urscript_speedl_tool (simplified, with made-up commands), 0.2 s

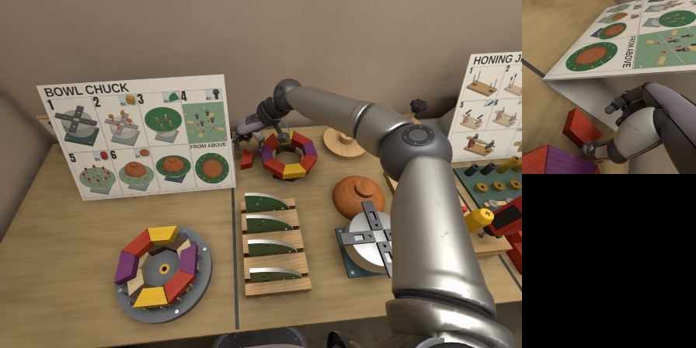R -35 526 467, 1 100 0, -99 1 12, 29, tips 13 10 104, 12 68 105, 5 36 62, -8 34 55. Base. Head -6 54. Camera 1451, 0 81 58, 100 0 0

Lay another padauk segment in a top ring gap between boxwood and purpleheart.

speedl(in_tool([-0.010, 0.028, 0.052, 0.00, 0.00, 0.00]), a=5)
rq_move(162)
set_thumb([0.000, 0.000, 0.000])
set_index([0.000, 0.000, 0.000])
set_middle([0.000, 0.000, 0.000])
set_ring([0.000, 0.000, 0.000])
set_base([0.000, 0.000, 0.00])
set_head([0.00, 0.00])
